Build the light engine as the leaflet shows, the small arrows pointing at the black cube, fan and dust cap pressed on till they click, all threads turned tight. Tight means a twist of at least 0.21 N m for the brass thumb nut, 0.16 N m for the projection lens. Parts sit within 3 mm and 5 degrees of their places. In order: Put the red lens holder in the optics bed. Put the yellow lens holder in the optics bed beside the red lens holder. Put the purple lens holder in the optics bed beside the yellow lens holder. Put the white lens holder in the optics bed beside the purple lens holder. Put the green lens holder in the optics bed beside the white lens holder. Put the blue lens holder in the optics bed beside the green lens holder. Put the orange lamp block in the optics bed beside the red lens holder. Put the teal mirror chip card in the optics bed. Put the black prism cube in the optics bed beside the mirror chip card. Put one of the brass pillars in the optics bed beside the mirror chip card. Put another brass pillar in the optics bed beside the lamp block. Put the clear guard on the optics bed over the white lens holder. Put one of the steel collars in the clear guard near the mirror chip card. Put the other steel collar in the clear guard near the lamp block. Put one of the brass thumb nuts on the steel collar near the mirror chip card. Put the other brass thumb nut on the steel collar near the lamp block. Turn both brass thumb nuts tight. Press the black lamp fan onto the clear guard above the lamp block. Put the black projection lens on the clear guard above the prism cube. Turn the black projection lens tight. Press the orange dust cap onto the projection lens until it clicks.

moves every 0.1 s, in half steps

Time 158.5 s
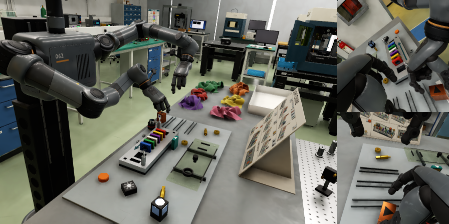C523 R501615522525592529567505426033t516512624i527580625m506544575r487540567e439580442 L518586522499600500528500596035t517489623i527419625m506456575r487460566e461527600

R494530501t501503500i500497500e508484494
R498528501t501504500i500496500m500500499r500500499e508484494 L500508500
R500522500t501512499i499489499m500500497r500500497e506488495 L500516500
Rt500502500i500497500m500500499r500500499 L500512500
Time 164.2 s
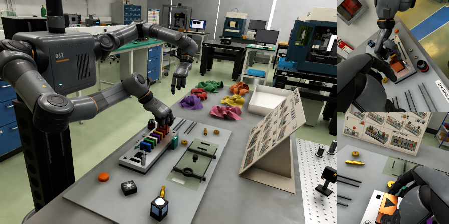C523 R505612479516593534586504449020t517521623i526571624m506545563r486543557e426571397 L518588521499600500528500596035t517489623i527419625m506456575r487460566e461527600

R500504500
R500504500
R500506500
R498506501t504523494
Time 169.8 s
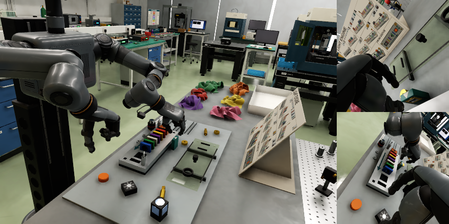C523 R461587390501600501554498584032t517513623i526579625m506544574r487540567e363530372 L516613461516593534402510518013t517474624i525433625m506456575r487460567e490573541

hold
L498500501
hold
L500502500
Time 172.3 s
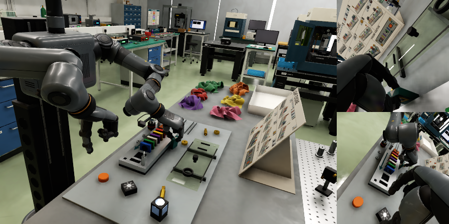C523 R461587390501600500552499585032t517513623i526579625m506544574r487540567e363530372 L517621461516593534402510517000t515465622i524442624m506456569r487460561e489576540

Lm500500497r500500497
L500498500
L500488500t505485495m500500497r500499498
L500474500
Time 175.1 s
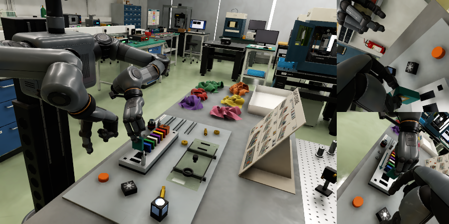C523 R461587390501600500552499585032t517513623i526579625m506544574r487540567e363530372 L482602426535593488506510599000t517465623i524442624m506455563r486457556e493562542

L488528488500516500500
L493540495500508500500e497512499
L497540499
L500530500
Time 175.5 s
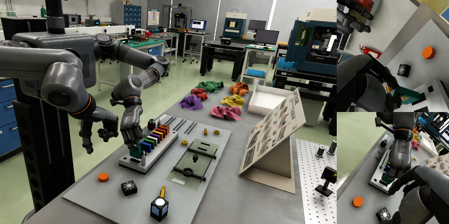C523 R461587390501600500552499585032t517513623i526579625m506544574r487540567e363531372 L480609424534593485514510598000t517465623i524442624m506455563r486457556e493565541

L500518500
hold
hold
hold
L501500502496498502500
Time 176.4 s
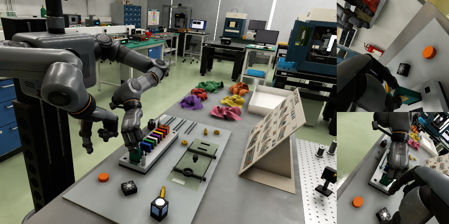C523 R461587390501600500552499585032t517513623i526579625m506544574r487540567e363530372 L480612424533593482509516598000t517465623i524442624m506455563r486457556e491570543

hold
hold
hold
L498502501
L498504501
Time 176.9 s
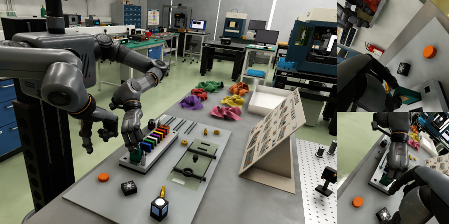C523 R461587390501600500552499585032t517513623i526579625m506544574r487540567e363530372 L480613424533593482508516598000t517465623i524442624m506455563r486457556e491570543

L500506500
L500508500
L500508500
L500506500
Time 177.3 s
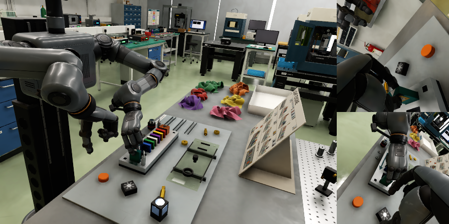C523 R461587390501600500552499585032t517513623i526579625m506544574r487540567e363531372 L480614424533593482508516598000t517465623i524442624m506455563r486457556e491571543

hold
hold
hold
L500506500
L500512500
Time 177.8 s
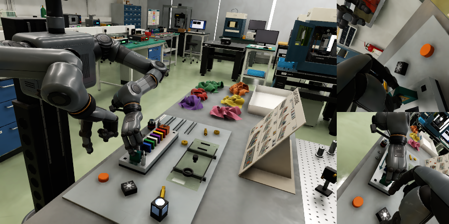C523 R461587390501600500552499585032t517513623i526579625m506544574r487540567e363530372 L480616424533593482508516598000t517465623i524442624m506455563r486457556e491572543

L500516500
L500514500t504488496i499512495
Lt501496499i499504499
L498502501t500501500i500499500
Lt500501500i500499500
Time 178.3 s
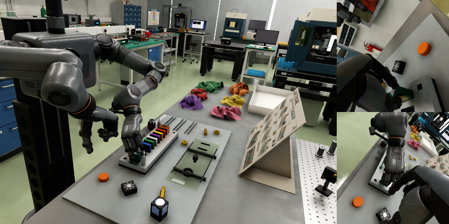C523 R461587390501600500552499585032t517513623i526579625m506544574r487540567e363530372 L480618424533593482508516598003t516467623i525440625m506455563r486457556e490573543

L500502500t500502500i500498500
Lt500502500i500498500
Lt501505500i501495500m500500502r500501502
Lt501505500m500501506r500501505
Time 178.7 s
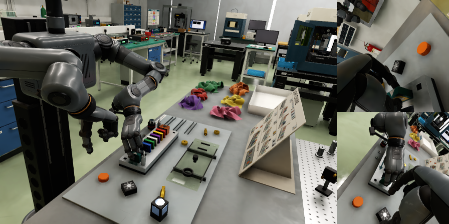C523 R461587390501600500552499585032t517513623i526579625m506544574r487540567e363531372 L480618424533593482508516598006t516469623i525438625m506455563r486457556e490574543

Li500496500m500500506r500501506
Lm500500506r500501505
Lm500500506r500501505
Lt500501501r500501504
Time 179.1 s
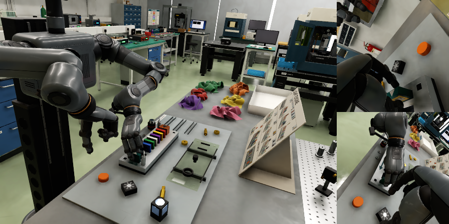C523 R461587390501600500552499585032t517513623i526579625m506544574r487540567e363531372 L480618424533593482508516598012t517473623i525434625m506456572r487459564e490574543

Lm500501504r500501503
Lm500500502r500501502
hold
R504502498t500502500i500499500 L500498500
R519510493500502500500t501505500i500496500 L500488500
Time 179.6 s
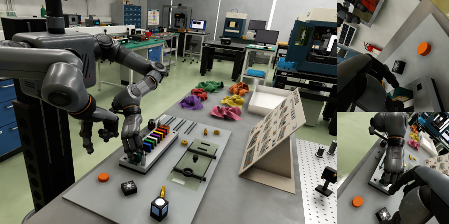C523 R462587389501600500553499585031t517513623i526579625m506544574r487540567e363531372 L480618424533593482508516598012t517474624i525434625m506456575r487460567e490574543

R537522484500506500500t500502500i500499500 L501474502
R559534475500508500500t500505500i499495500r500500499e553528489 L506466513501500502500
R576542469500510500500t500499500i500501500r500500501e567532491 L513462527502502504500
R584546467500512500500r500500501e578536495 L520464550503504505500
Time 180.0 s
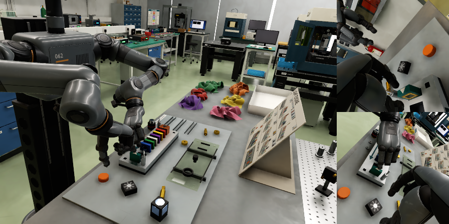C523 R475595384500600501558499581027t517516623i526576625m506544574r487540567e374536370 L482610428531593482509515598012t517474624i525434625m506456575r487460567e491569546

R586548466499512498500r500500501 L529470573505506506500
R586546466499512498500 L534474586506506508500
R584548467497512499500r500500499 L535476592505506511500
R583548465497512499500 L536478594505506511500
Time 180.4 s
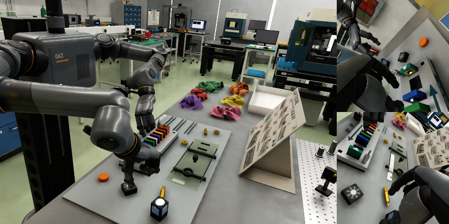C523 R494605376500600501565499576029t517515623i526578625m506544574r487540567e392546371 L489605446525596485512513598012t517474624i525434625m506456575r487460567e491557564

R580546467499512498500 L538478595507506510500
R569536472499510498500e573522531 L538478595507506510500
R550526480497508499500 L538478595507506510500
R527514487 L538478595507506510500
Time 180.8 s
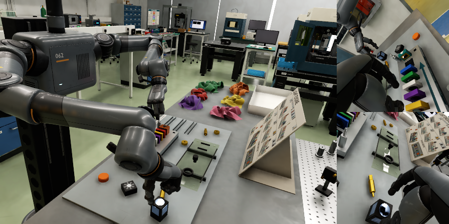C523 R507613371500600501570500572029t517515623i526578625m506544574r487540566e408551377 L497601467518598488516509598012t517474624i525434625m506456575r487460567e483542582

L537478593507506510500
L537478593507506510500
L537476593509506509500
L537478593509506509500
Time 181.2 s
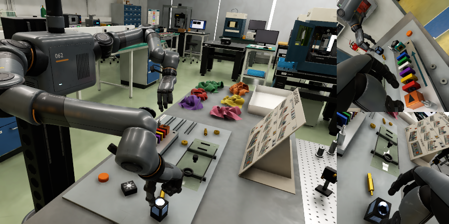C523 R507613371500600500570500572029t517515623i526578625m506544574r487540566e409552378 L503597484512599491520506598012t517474624i525434625m506456575r487460567e472531592

R501500502 L538478595507506510500
L538478595508508512500
L537478593508508512500
L538478590507506510500
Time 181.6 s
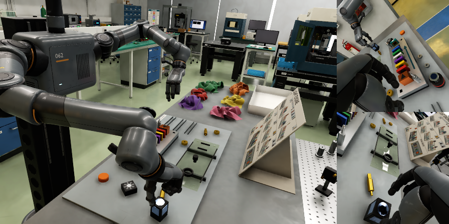C523 R507613371500600500570500572029t517515623i526578625m506544574r487540566e409552378 L511592504505600496524503597012t517474624i525434625m506456575r487460567e464526597

L537480589507506510500
L530484574506506508500
L523488556505504506500
L513494531
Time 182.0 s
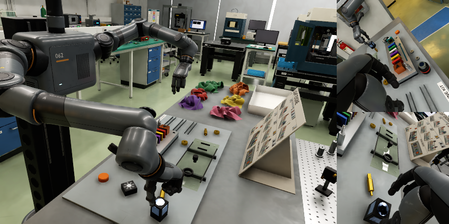C523 R507613371500600500570500572029t517515623i526578625m506544574r487540566e409552378 L518588521499600499528501596012t517474624i525434625m506456575r487460567e461525599

hold
hold
hold
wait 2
L501500502
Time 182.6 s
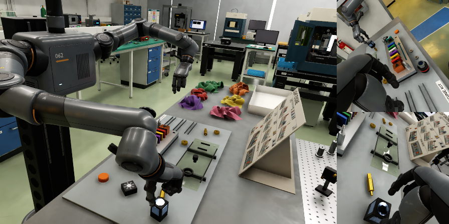C523 R507613371500600500570500572029t517515623i526578625m506544574r487540566e409552378 L518588521499600500528500596012t517474624i525434625m506456575r487460567e462525599

hold
hold
hold
R499508503
R499516503499498498500
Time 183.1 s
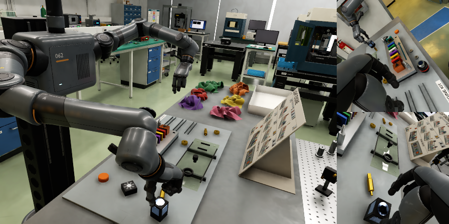C523 R507613371500600500570500571029t517515623i526578625m506544574r487540566e409552378 L518588522499600500528500596012t517474624i525434625m506456575r487460567e462525599

R500524500
R500528500t500503500i500498500
R500526500502498499500t500504500i500497500
R500520500t500511499i499490499m500500498r500500498
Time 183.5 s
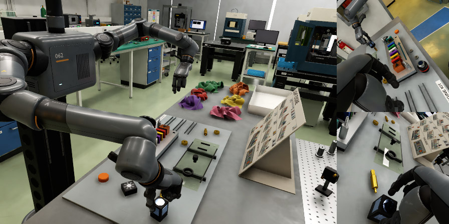C523 R507618371501600500569499572028t517516623i526577625m506544574r487540566e410555379 L518588522499600500528500596012t517474624i525434625m506456575r487460567e462525599

R500510500500500500500t500501500i500499500m500500501r500500501 L500500500
Rt500509499i499492499m500500499r500500499
Rt500496501i500504501m500500501r500500501
Rt500498500i500499500
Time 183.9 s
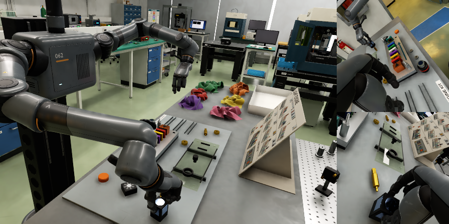C523 R507620371501600500569499572019t517522623i526571625m506544574r487540566e410556379 L518588521499600500528500596012t517474624i525434625m506456575r487460567e462525599

Rt501503500i500497500
Rt501515497i499486497m500500498r500500498
Rt502523495i498479494m500500497r500500497
Rt502523494i498479493
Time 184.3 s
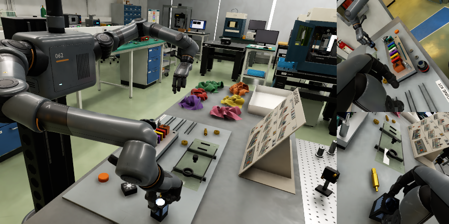C523 R507620371501600500569499572016t516523623i526569625m506544572r487540564e410555379 L518588521499600500528500596012t517474624i525434625m506456575r487460567e462525599

Rt503523494i498478493m500500497r500500497
Rm500500497r500500497
Rt505523494m500500497
Rm500500497r500500497
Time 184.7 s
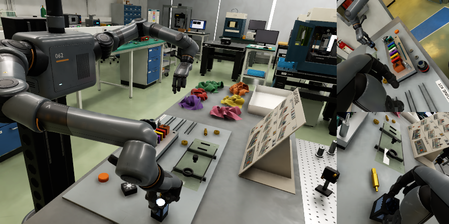C523 R507620371501600500569499572016t514523623i525568625m506544569r487540561e410556379 L518588522499600500528500596012t517474624i525434625m506456575r487460567e462525599

R498498501
R498488501m500500497r500501497
R497476504500502500500
R496464515500510500500i498478492m500500497r500501498
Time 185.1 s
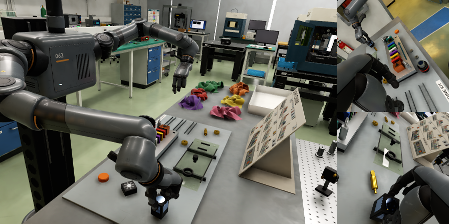C523 R507617372501600500570499571016t515524623i525569625m506544566r487541558e409554378 L518588521499600500528500596012t517474624i525434625m506456575r487460567e462525599

R491458527500518500500e459468476
R485462541500526500500e446460473
R479468553500534500500t506523493m500501499r500501499
R477470558500538500500
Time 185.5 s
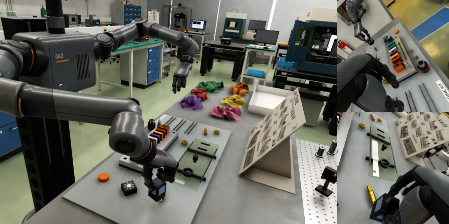C523 R503610381501600500584499555016t515524623i525569625m506544564r487542557e398547373 L518588521499600500528500596012t517474624i525434625m506456575r487460567e462525599

R477472558502538499500
R478472560502536499500
R478472560502536499500
R478472560503538501500
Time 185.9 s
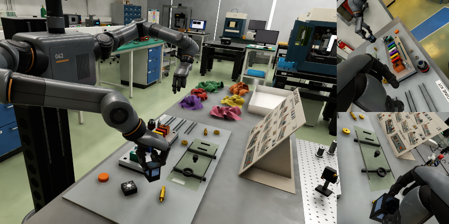C523 R499604392502600500594498534016t515524623i526569625m506545563r486542556e389539371 L518588521499600500528500596012t517474624i525434625m506456575r487460567e462525599

R478472560503538501500
R478472560500538500500
R480472559500538500500
R480474559500538500500t506523494
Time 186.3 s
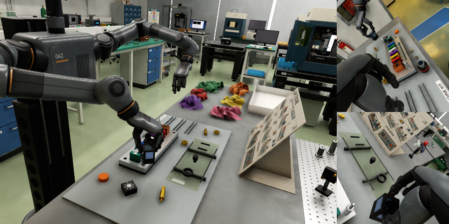C523 R494599405501600500600499506016t515524623i526569625m506545563r486542556e385537370 L518588521499600500528500596012t517474624i525434625m506456575r487460567e462525599

R479478557502538499500
R479484557502538499500
R480492559501538502500
R480498559501538502500e542504508
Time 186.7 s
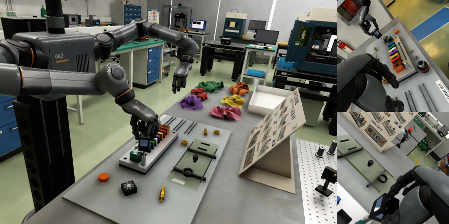C523 R490595417501600500597499478017t516523623i525569625m506545563r486542556e389539371 L518588521499600500528500596012t517474624i525434625m506456575r487460567e462525599

R480506559500536500500
R480524555500534500500
R482540549501530502500
R486554536501524502500
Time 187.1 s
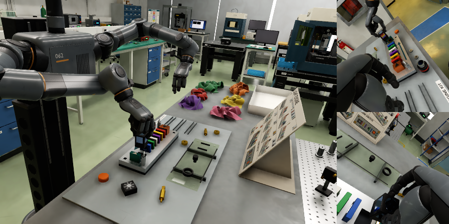C523 R485601430501600501588499452017t516523623i525569625m506545563r486542556e399543373 L518588522499600500528500596012t517474624i525434625m506456575r487460567e462525599

R491558522500514500500
R496548509500506500500
R499532503
R498516501
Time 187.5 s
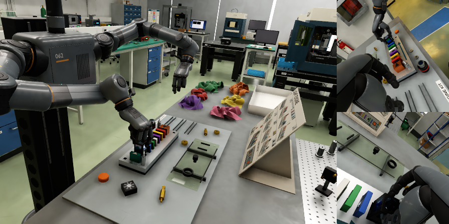C523 R485610432501600501585499448017t516523623i525569625m506545563r486542556e403550375 L518588521499600500528500596012t517474624i525434625m506456575r487460567e462525599

hold
hold
hold
R500500500500502500500e505492502
R500502500500504500500
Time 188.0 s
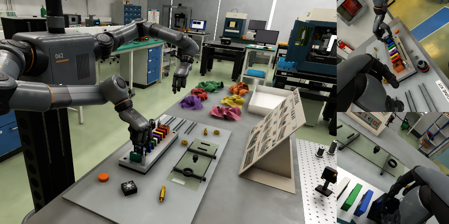C523 R484611432501600501585500448017t516523623i525569625m506545563r486542556e403549375 L518588521499600500528500596012t517474624i525434625m506456575r487460567e462525599

R500504500500506500500 L500500500
R500506500498506501500
R500508500497504499500
R500508500
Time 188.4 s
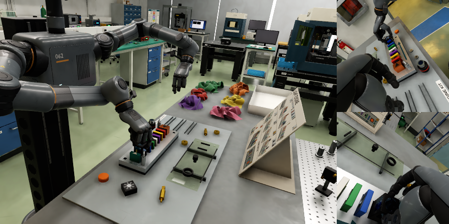C523 R485613432501600500583499444017t516523623i525569625m506545563r486542556e405550376 L518588521499600500528500596012t517474624i525434625m506456575r487460567e462525599

R500508500t506524493
R500506500
hold
hold
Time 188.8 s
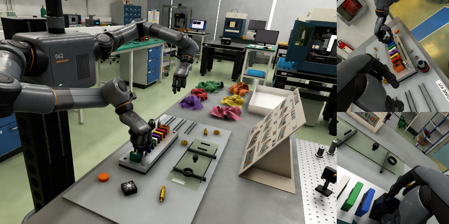C523 R485614432501600500583499444017t517523623i525569625m506545563r486542556e405551376 L518588521499600500528500596012t517474624i525434625m506456575r487460567e462525599

hold
R500506500
R500512500
R500516500
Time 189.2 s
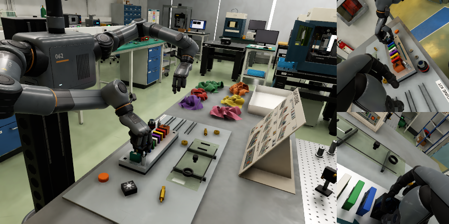C523 R485616432501600500583499444017t517523623i525569625m506545563r486542556e405552376 L518588521499600500528500596012t517474624i525434625m506456575r487460567e462525599

R500514500t504518496i498483495
R500508500t501506499i499494499
Rt500499500i500501500
Rt500499500i500501500
Rt500498500i500502500
Rt500498500i500502500
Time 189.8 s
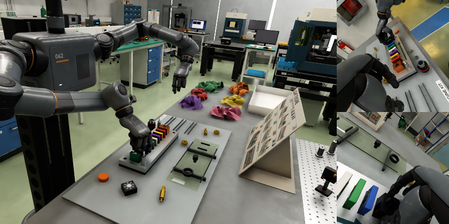C523 R485617432501600500583499444021t517520624i526571625m506545563r486542556e405553376 L518588521499600500528500596012t517474624i525434625m506456575r487460567e462525599

Rt501494500i501506500m500500502r500499502
Rt500494500m500500506r500499505
Rr500500506
Rt500498500m500500506r500499506
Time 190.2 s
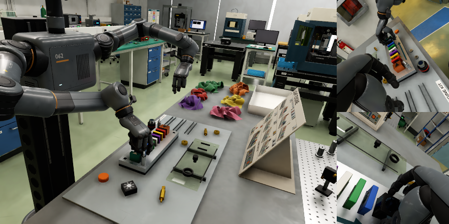C523 R485617432501600500583499444029t517515624i526577625m506544569r487542561e405553376 L518588521499600500528500596012t517474624i525434625m506456575r487460567e462525599

Rm500500505r500499505
Rm500499505r500499504
Rt500501500
hold
Rm500500501r500500501
R500498500
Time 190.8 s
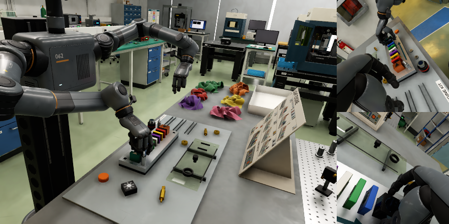C523 R485617432501600500583499444028t517515624i526577625m506543574r487540566e405553376 L518588521499600500528500596012t517474624i525434625m506456575r487460567e462525599

R500488500
R500476500
R500462500
R500456500
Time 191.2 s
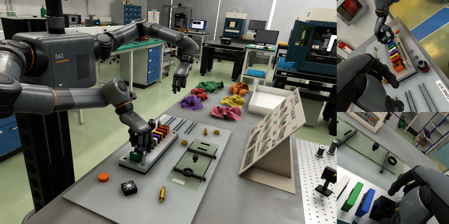C523 R485613432501600500583499444028t517515624i526577625m506544575r487540567e405551376 L518588521499600500528500596012t517474624i525434625m506456575r487460567e462525599

R500460500
R500470500
R500482500e503484501
hold
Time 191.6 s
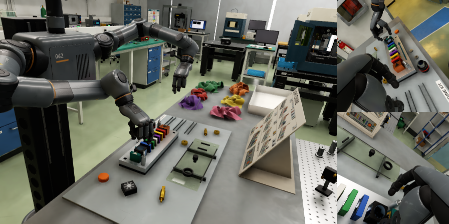C523 R485606432502600500583498444028t517515624i526577625m506544575r487540567e405548376 L518588521499600500528500596012t517474624i525434625m506456575r487460567e462525599

hold
hold
Ri500501500
Rt500497501i501505501
Rt499488501i501514502
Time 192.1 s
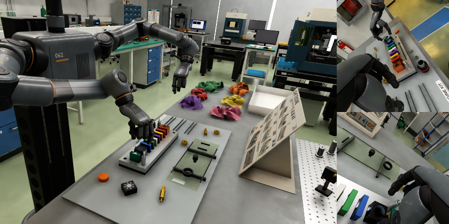C523 R485606432501600499583499444030t517515624i526578625m506544575r487540567e405547376 L518588521499600500528500596012t517474624i525434625m506456575r487460567e462525599

Rt500479500i502522500
Rt500476498i502522498
Rt501482497
Ri501507498
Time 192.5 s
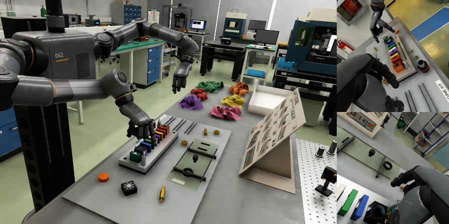C523 R485606432501600499583499444067t517490623i529603624m506544575r487540567e405547376 L518588521499600500528500596012t517474624i525434625m506456575r487460567e462525599

Rt500497499
hold
R501500497t500502501i500493501
R510500479500496500500t500508502i499488502
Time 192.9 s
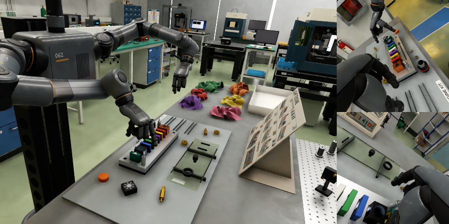C523 R485606432501600500583499444070t517487622i529604624m506544575r487540567e405547376 L518588521499600500528500596012t517474624i525434625m506456575r487460567e462525599

R521502461500492500500t500511502i499485500
R532506439500486500500t500513501i499488495
R540508424500482500500i499490490
R545512415502482499500i500489485
